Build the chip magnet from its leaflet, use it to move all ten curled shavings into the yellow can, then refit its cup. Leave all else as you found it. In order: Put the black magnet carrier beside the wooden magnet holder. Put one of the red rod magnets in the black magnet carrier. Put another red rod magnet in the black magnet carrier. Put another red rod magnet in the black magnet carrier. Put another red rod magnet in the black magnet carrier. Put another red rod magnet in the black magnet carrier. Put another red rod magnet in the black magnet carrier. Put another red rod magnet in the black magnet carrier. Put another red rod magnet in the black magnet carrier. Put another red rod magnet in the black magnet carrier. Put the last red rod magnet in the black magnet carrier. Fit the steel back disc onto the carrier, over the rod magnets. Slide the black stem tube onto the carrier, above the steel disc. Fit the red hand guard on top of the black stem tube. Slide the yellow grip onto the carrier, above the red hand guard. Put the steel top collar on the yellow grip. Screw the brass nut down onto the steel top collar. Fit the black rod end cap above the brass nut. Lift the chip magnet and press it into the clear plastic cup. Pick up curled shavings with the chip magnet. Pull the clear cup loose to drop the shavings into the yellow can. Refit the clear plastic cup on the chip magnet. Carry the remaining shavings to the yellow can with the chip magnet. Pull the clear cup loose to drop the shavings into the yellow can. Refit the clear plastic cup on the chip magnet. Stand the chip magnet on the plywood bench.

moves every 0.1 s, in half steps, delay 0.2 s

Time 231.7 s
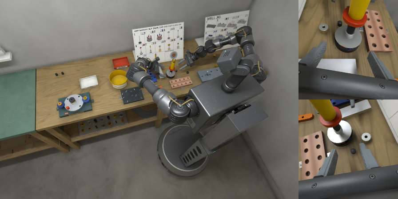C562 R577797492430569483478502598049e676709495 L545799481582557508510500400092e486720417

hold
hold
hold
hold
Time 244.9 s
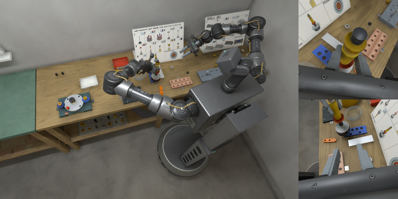C562 R571752486427565479472500596038e682688492 L524766465555565553569500428028e457695378

L412486453500496500500e484498419
L432488463500496500500e490496438
L464492480
L485494493
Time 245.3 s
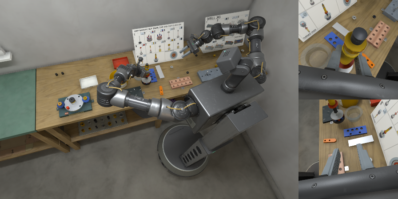C562 R571752486427565479472500596038e682688492 L505764455554565554571500430028e452695360

hold
hold
hold
L501496498503500499500
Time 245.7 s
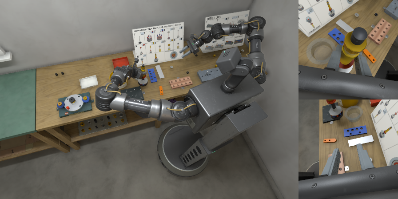C562 R571752486427565479472500596038e682688492 L500763452553565555572500431028e452694356

L500496500
L495496515
L489498534
L480498557
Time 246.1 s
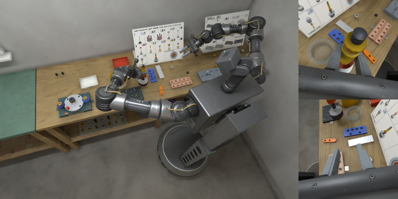C562 R571752486427565479472500596038e682688492 L500763453553564555572500431028e452695355

L475500570
L470500579
L473502577
L476504568
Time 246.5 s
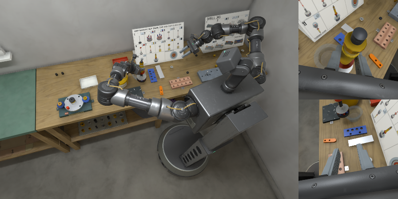C562 R571752486427565479472500596038e682688492 L496764464554564555572500430028e453695364

L481508553
L488508530
L494508511
L500506500
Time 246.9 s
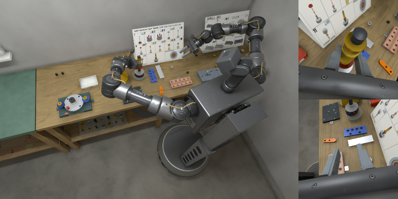C562 R571752486427565479472500596038e682688492 L492766476553564555572500430028e456697376

L501506498
L501506498
L501508498
L501508498
